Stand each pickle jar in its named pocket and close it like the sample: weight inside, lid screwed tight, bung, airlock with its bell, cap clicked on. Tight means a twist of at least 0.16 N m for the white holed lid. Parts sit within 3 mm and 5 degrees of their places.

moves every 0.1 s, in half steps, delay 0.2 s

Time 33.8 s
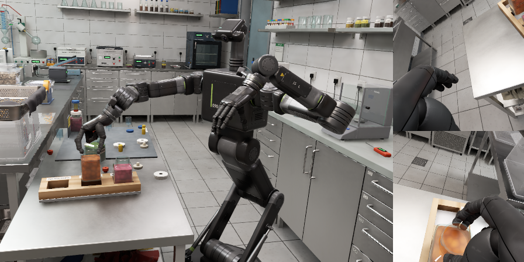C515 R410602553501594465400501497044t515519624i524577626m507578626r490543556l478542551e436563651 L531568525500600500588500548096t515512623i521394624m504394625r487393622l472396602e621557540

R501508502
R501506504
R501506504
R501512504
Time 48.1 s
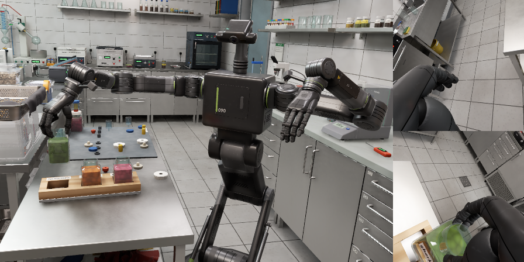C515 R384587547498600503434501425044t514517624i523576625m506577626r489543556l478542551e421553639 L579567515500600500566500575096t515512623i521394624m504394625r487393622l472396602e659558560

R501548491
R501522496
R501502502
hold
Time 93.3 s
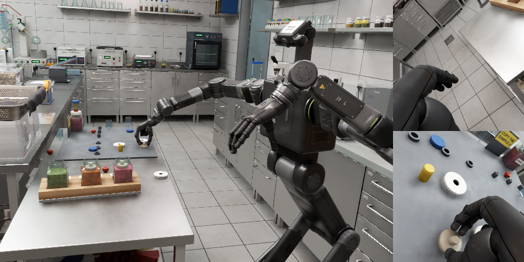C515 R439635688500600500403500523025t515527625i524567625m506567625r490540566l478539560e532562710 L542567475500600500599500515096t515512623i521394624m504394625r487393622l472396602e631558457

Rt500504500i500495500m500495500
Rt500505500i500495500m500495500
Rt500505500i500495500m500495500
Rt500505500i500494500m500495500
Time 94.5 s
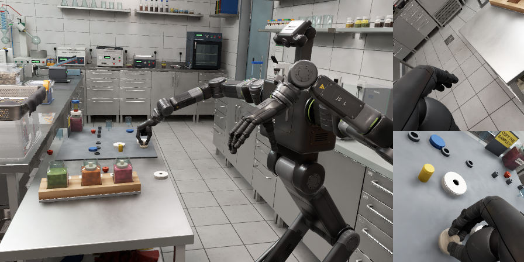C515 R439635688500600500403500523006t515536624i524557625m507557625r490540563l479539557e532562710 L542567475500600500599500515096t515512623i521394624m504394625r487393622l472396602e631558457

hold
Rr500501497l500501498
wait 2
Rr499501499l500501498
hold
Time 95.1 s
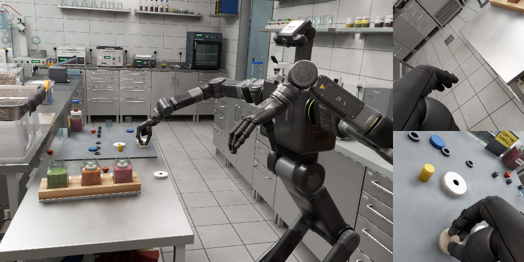C515 R439635688500600500403500523006t515536624i524557625m507557625r490541557l479541553e532562710 L542567475500600500599500515096t515512623i521394624m504394625r487393622l472396602e631558457

R499494498
R499490498r500501499
R499482498
R502476499
R502466499
R502462499
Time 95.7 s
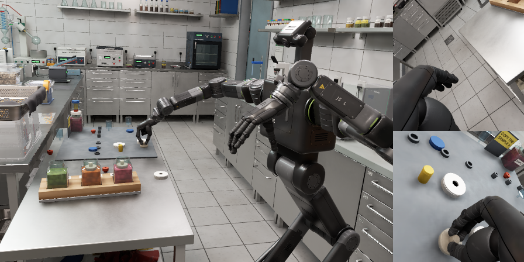C515 R439634688500600500403500523006t515536624i524557625m507557625r490542556l478541551e533562710 L542567475500600500599500515096t515512623i521394624m504394625r487393622l472396602e631558457

R500472500
hold
hold
R499498498
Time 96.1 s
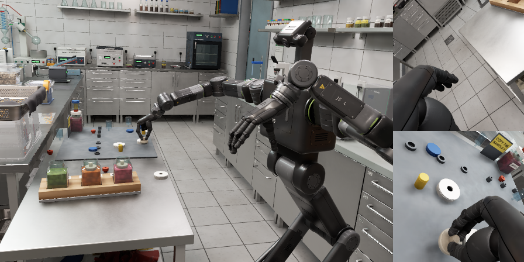C515 R439628688500600500403500523006t515536624i524557625m507557625r490542556l478541551e534560711 L542567475500600500599500515096t515512623i521394624m504394625r487393622l472396602e631558457

hold
R499476496
R494440495
R491408492
R489396491500498500500
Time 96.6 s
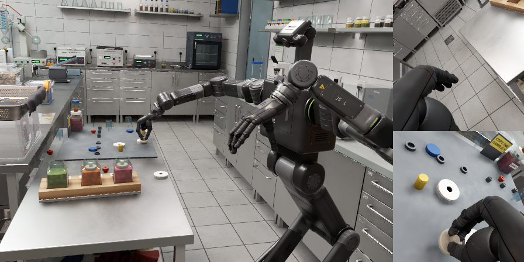C515 R439628688500600500403500523006t515536624i524557625m507557625r490542556l478541551e534560711 L542567475500600500599500515096t515512623i521394624m504394625r487393622l472396602e631558457

R491394490
R489396493498498501500
R492416494
R497456497
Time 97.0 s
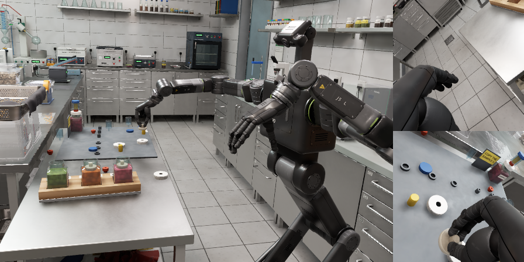C515 R437608687500600500402500522006t515536624i524557625m507557625r490542556l478541551e534558711 L542567475500600500599500515096t515512623i521394624m504394625r487393622l472396602e631558457

R499486498
hold
Rt502508498i499495498m499496499r500501500
hold
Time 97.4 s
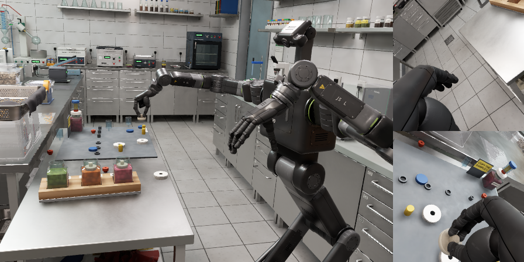C515 R436597686500600499402500521006t515536624i524557625m507557625r490542556l478541551e533557711 L542567475500600500599500515096t515512623i521394624m504394625r487393622l472396602e631558457

hold
B502501503
Rt501506498i499496499m500498499 B509503513
Rr500500501l500500501 B519507528
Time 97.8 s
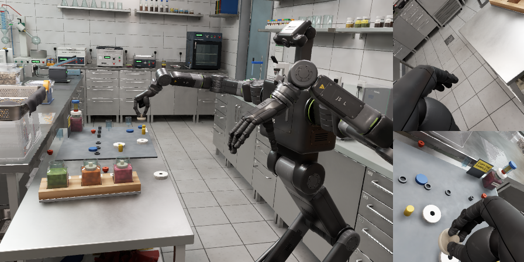C515 R435597686500600499402500521006t516536624i524557625m506556625r490543556l478541551e533557711 L542567475500600500599500515096t515512623i521394624m504394625r487393622l472396602e631558457

B528511542
R492502488502500499500r500499502l501500502 B536515554
B542518564
B546520570
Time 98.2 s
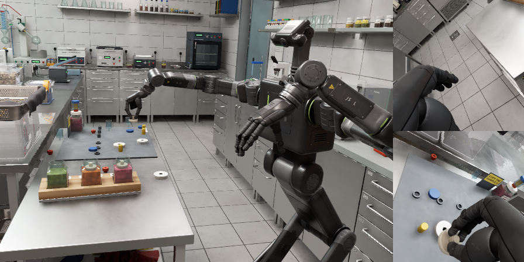C515 R424597669499600499401500514006t516536624i524557626m506557625r490543557l478541552e518557700 L546567467500600499598500522096t515512623i521394624m504394625r487393622l472396602e635558455

B548521573
B548521574
R502496499 B546520571
B542518564
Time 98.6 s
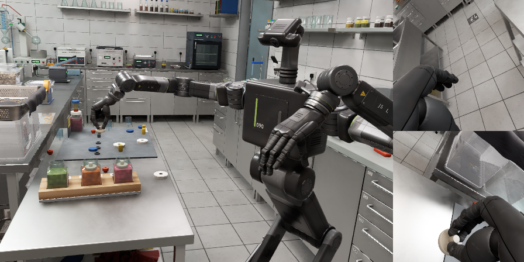C515 R398598615500600499400500494006t516536624i524557626m506557625r490542558l479541553e485557666 L558567441500600500591500541096t515512623i521394624m504394625r487393622l472396602e648558449

B536515554
B528512543
B519508529
B509504514
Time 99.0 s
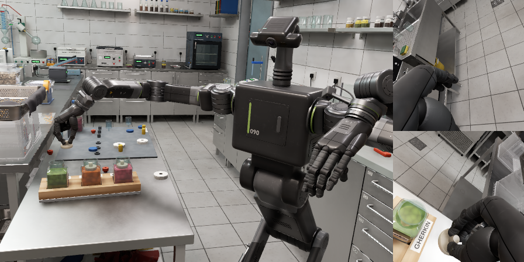C515 R383598560500600500403500475006t516536624i524557626m506557625r490542558l479541553e459557627 L574568420500600500581500558096t515512623i521394624m504394625r487393622l472396602e662558446

hold
hold
hold
hold
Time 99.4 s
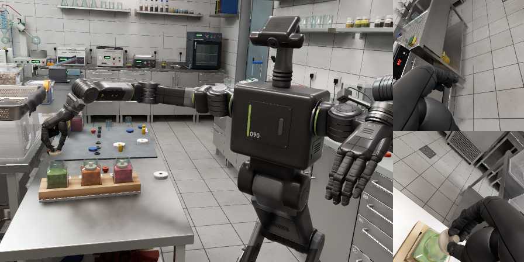C515 R382597544500600500405500469006t516536624i524557626m506557625r490542558l479541553e454557615 L581567415500600500578500562096t515512623i521394624m504394625r487393622l472396602e666558445

hold
hold
hold
hold
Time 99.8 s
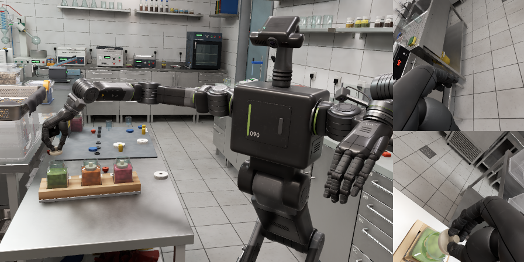C515 R382597545500600499405500470006t516536624i524557626m506557625r490542558l479541553e454557615 L580567416500600500578500562096t515512623i521394624m504394625r487393622l472396602e666558445

R504512499
R504526499
R504532499
R502528499
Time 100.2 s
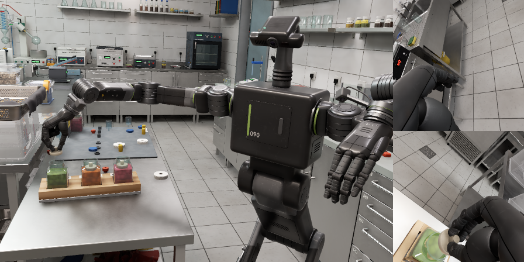C515 R382598545500600499405499469006t516536624i524557626m506557625r490542558l479541553e454557615 L580567416500600500578500562096t515512623i521394624m504394625r487393622l472396602e666558445

R502522499
R502516499
R502516499
R502522499
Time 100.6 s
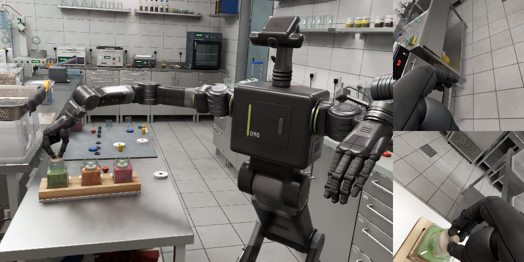C515 R383604544500600499405500470006t516536624i524557626m506557625r490542558l479541553e454558615 L580567416500600500578500562096t515512623i521394624m504394625r487393622l472396602e666558445

R499524498t500506498
R499524498
R502516499
R502506499
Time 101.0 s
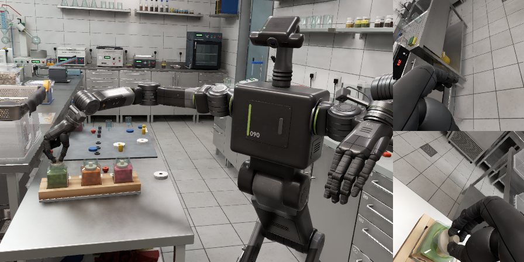C515 R383609544500600499405500469006t516536624i524557626m506557625r490542558l479541553e454559615 L580567416500600500578500562096t515512623i521394624m504394625r487393622l472396602e666558445

Rt501507498
Rt501508498i498495498r500500499
Rt501509498r500501498l500500499
hold
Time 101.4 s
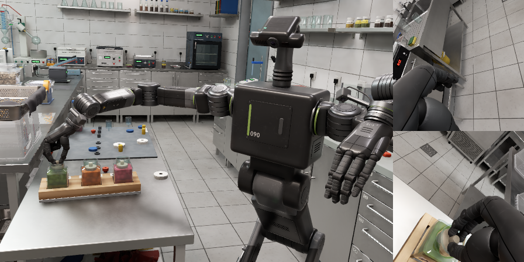C515 R383610544499600499405499470006t515535624i524556625m506556625r490542558l479541553e454559615 L580567416500600500578500562096t515512623i521394624m504394625r487393622l472396602e666558445

Rl500500499
Rt500504499i500497499m500499500
R501500502t500499500i500499500m500500499r500499501l500500501
Ri500501500m500501500
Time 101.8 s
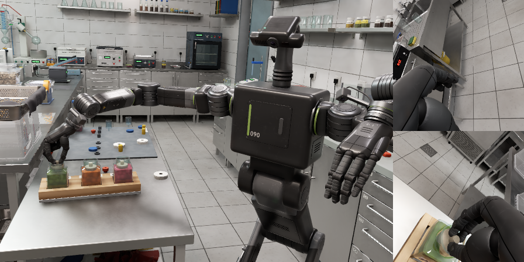C515 R383610544499600499405499470006t515535625i523557625m506556625r490543557l478541552e454559615 L580567416500600500578500562096t515512623i521394624m504394625r487393622l472396602e666558445

R500498500t500498500i500502500m500502500
Rt500497500i500502500m500503501
Rt500496500i500503500m500504501
R502500499t500490500i500509500m500512501r500500502l500500502
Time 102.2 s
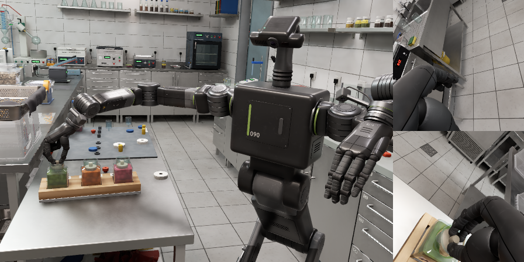C515 R383610544499600499405499469007t515535625i524558626m506556624r490542558l478541553e454559615 L580567416500600500578500562096t515512623i521394624m504394625r487393622l472396602e666558445

Rt500486500i500510500m500516501l500500503
R502494499t499484500m501517501r500497504l501498504
R502484499t499482501i500507500m501517502r500497504l500499502
R502468499t500481502i501507501m501515503l500500502
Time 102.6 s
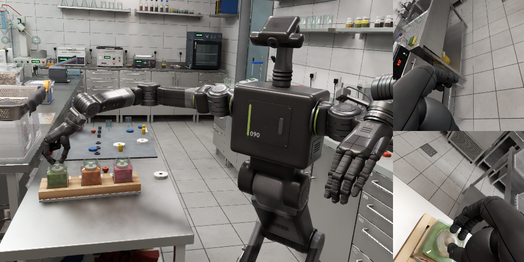C515 R383610544499600499405499470013t515534623i523563625m506561623r490542559l478541554e454559615 L580567416500600500578500562096t515512623i521394624m504394625r487393622l472396602e666558445

R500448500t501483502m500511502r500500502l500500502
R500446500t500501501i500500501m500499500r500501503l501499503
R502466499t500508501i500498500m500496500
Rt500508500m500495500
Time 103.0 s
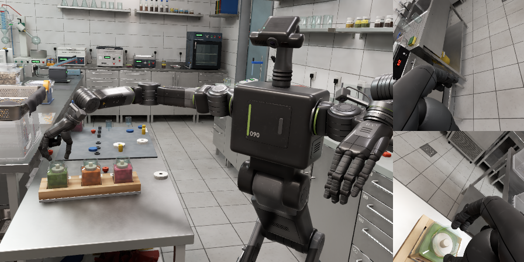C515 R383604544500600499405500470044t515515624i524571626m507578625r490539564l478540558e454558616 L580567416500600500578500562096t515512623i521394624m504394625r487393622l472396602e666558445

Rt500505500m500495500
R499498498t500501500m500499500
Rt500505499i499497499m500499499r500501499l500500499
Rt501509498i499496499m499497499r500500497l500500497 Lr500502500
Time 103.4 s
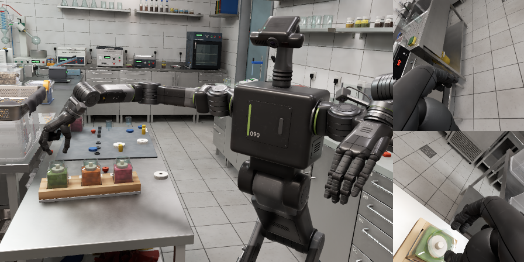C515 R383600545500600499405500470033t515523625i524569626m507573625r490540566l479539560e454558615 L580567416500600500578500562096t515512623i521394624m504394625r487393622l472396602e666558445

Li501500500m501500500r500520501l501508504
Rr500500497l501500497 Li502500500r501551487l503537506
Rt500503500m500498500r500500497l501501498 Li502500500m502500500r502561457l507561486
Rr500500497l501501498 Lr502540448l506552460
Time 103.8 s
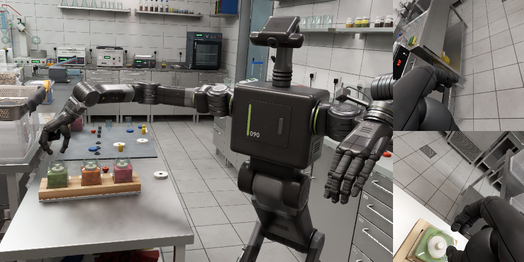C515 R383600544500600499405500470022t516530623i523566625m506570624r491540563l479539557e454558615 L580567416500600500578500562096t515512623i521394624m504394625r487400622l472398603e666558445

Rr500500497l500500498 Lr502513464l504525456
Rm500498500r500500497l500500498 Lr501501488l500503472
Rl500500498 Lr500500498l500500492
R504496499500498500500t499491502i501504501m500502501r499500507l500499506 L496500501500498500500t500498501i500506501m500503500r500500496l500499496
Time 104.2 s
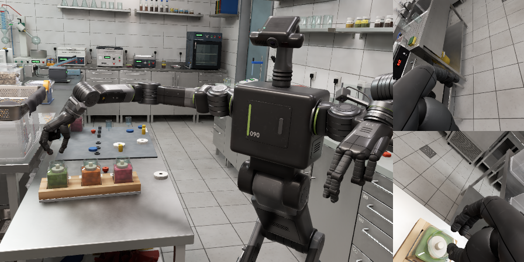C515 R383600544500600499405500470018t516533623i523565625m506568624r491540560l479540555e454558615 L580567416500600500578500562096t515512623i523394624m506394625r490460571l479462571e666558445

R520480492500492500500r499502506 L476502516500492500500t500492501i500508501m500508500
R539462484500486500500t499493501r499502505 L451506532500482500500t500489501i501507500m500512500
R559446475500478500500r500500502 L427516548500474500500t500493500i501505500m500505500
R570438470500472500500 L413524556500468500500t500495500i500504500m500505500
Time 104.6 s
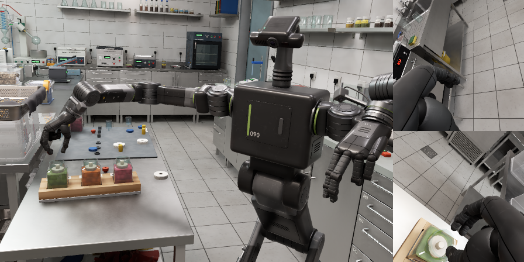C515 R384599544500600499405500468027t515527625i524568626m506569625r490540564l479539558e454557616 L579568417500600500577500564095t515509624i523400625m506398625r490460567l478461560e664558444

R578434468500468500500 L406534560500466500500t500489501i500507501m500505500r500499499l501500499
R581436465502468499500 L406540560500466500500t500498500i500501500m500502500r500499500l501500500e381502453
R585440463502466499500 L407548560500468500500e388484463
R587444463499466498500 L413552556500470500500m500499500r500500501e396466473
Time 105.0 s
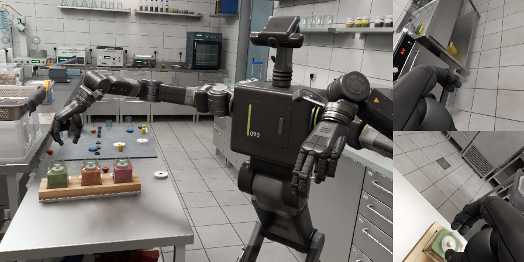C515 R397588539499600499412499452030t515525625i524569626m506569625r490540566l479539560e456556619 L563572428500600500562500578077t515498624i524407625m506407625r490460566l479461559e646562434

R589448464499466498500 L418558554501470502500t500502500e396464482
R593452463499464498500 L420564554501470502500e390460490
R595460461502462499500 L423570551500470500500e384462498
R595464461500464500500 L427570548500472500500e389462505
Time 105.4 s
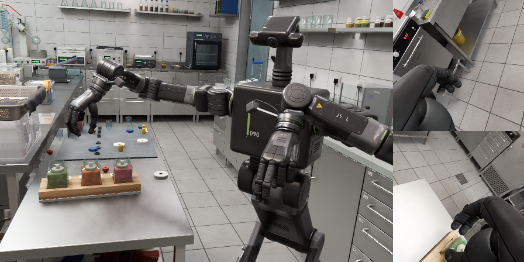C515 R413577531499600499426499433030t515525625i524569626m506569625r490540566l479539560e456554619 L545582439500600500544500590078t515499624i524406625m506407625r490460566l479461559e624557428

R596470460499464498500 L437568540501476502500e401468512
R595476461499464498500 L451552532501482502500e422472513
R586482465502466499500e488496474 L474530518e454480508
R569488473502474499500 L492510507500496500500
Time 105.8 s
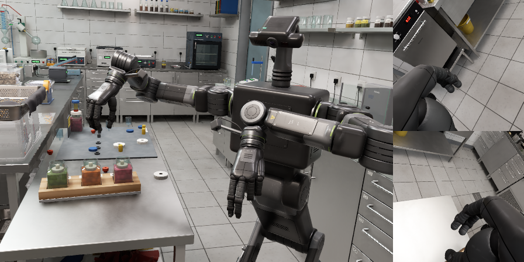C515 R430571525499600500442499418030t515525625i524569626m506569625r490540566l479539560e454554615 L531595448501600500528500596078t515500624i524406625m506407625r490460566l479461559e602549429

R543492483500484500500
hold
L502498501
hold
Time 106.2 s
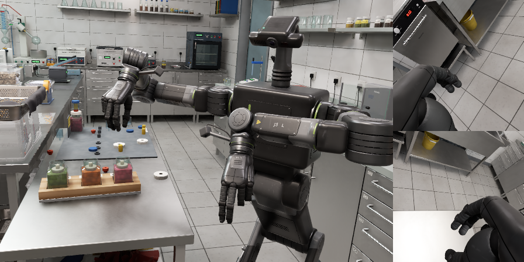C515 R445568518499600500461500408030t515525625i524569626m506569625r490540566l479539560e452554611 L526601451500600500522500598078t515500624i524406625m506407625r490460566l479461559e596547431

hold
hold
hold
R506498500 L505498496
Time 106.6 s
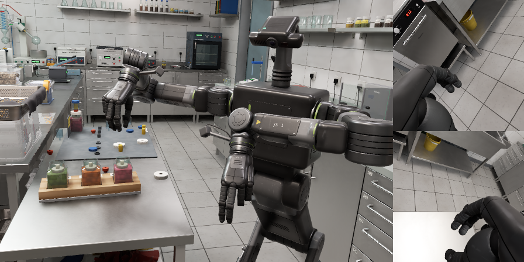C515 R445568518500600500461500408030t515525625i524569626m506569625r490540566l479539560e452554611 L526601451500600500522500597078t515500624i524406625m506407625r490460566l479461559e596547431

L505498496
hold
hold
B500500499
